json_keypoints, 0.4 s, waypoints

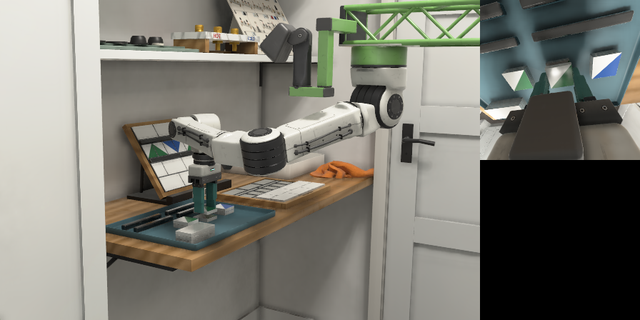R 750 187 42, 0 0 -100, 7 -100 0, 48. Base. Camera -282 1457 438, 58 -80 -16, -81 -58 1
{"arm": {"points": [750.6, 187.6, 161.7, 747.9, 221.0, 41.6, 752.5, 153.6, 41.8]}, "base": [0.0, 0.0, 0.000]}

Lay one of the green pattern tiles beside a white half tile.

{"arm": {"points": [759.3, 112.6, 195.5, 762.6, 142.8, 75.8, 753.2, 85.6, 75.2]}, "base": [0.0, -0.1, 0.000]}
